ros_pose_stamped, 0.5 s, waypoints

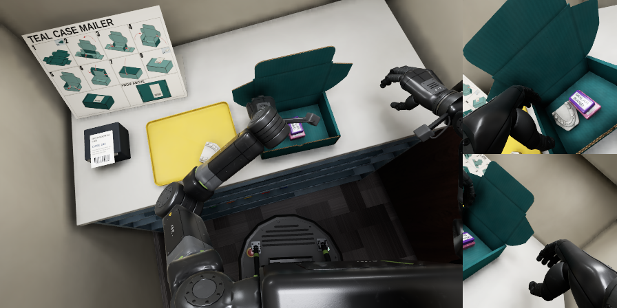R 472 -235 1034, 35 14 -93, 86 34 37, 44, tips 15 17 124, 21 76 125, 4 77 126, -13 77 122, -28 79 110. L 450 93 974, 0 0 -100, -100 -5 0, 78, tips 15 0 125, 21 -93 126, 4 -93 125, -12 -94 122, -27 -94 107. Base. Camera 105 139 1704, 33 8 -94, -4 -99 -10
right_pose: {position: {x: 0.4725, y: -0.2350, z: 1.0340}, orientation: {x: 0.552, y: 0.811, z: 0.159, w: 0.106}}
right_gripper: {position: 0.0440}
right_thumb: {thumb_x: 0.0147, thumb_y: 0.0175, thumb_z: 0.1244}
right_index: {index_x: 0.0207, index_y: 0.0762, index_z: 0.1254}
right_middle: {middle_x: 0.0037, middle_y: 0.0766, middle_z: 0.1255}
right_ring: {ring_x: -0.0126, ring_y: 0.0769, ring_z: 0.1218}
right_little: {little_x: -0.0276, little_y: 0.0789, little_z: 0.1097}
left_pose: {position: {x: 0.4501, y: 0.0927, z: 0.9736}, orientation: {x: -0.723, y: 0.691, z: 0.000, w: 0.001}}
left_gripper: {position: 0.0779}
left_thumb: {thumb_x: 0.0149, thumb_y: -0.0004, thumb_z: 0.1246}
left_index: {index_x: 0.0214, index_y: -0.0932, index_z: 0.1256}
left_middle: {middle_x: 0.0037, middle_y: -0.0934, middle_z: 0.1252}
left_ring: {ring_x: -0.0125, ring_y: -0.0939, ring_z: 0.1218}
left_little: {little_x: -0.0271, little_y: -0.0941, little_z: 0.1074}
base: {forward: 0.0000, left: 0.0000, turn_left: 0.000}

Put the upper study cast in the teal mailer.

right_pose: {position: {x: 0.4720, y: -0.2336, z: 1.0346}, orientation: {x: 0.552, y: 0.811, z: 0.158, w: 0.107}}
right_gripper: {position: 0.0442}
right_thumb: {thumb_x: 0.0148, thumb_y: 0.0176, thumb_z: 0.1244}
right_index: {index_x: 0.0207, index_y: 0.0759, index_z: 0.1254}
right_middle: {middle_x: 0.0037, middle_y: 0.0767, middle_z: 0.1255}
right_ring: {ring_x: -0.0126, ring_y: 0.0771, ring_z: 0.1218}
right_little: {little_x: -0.0277, little_y: 0.0782, little_z: 0.1096}
left_pose: {position: {x: 0.4171, y: 0.2204, z: 0.9648}, orientation: {x: -0.601, y: 0.799, z: 0.000, w: 0.002}}
left_gripper: {position: 0.0861}
left_thumb: {thumb_x: 0.0149, thumb_y: 0.0036, thumb_z: 0.1246}
left_index: {index_x: 0.0214, index_y: -0.0972, index_z: 0.1256}
left_middle: {middle_x: 0.0037, middle_y: -0.0974, middle_z: 0.1252}
left_ring: {ring_x: -0.0125, ring_y: -0.0979, ring_z: 0.1218}
left_little: {little_x: -0.0281, little_y: -0.0981, little_z: 0.1054}
base: {forward: 0.0000, left: -0.0001, turn_left: 0.000}
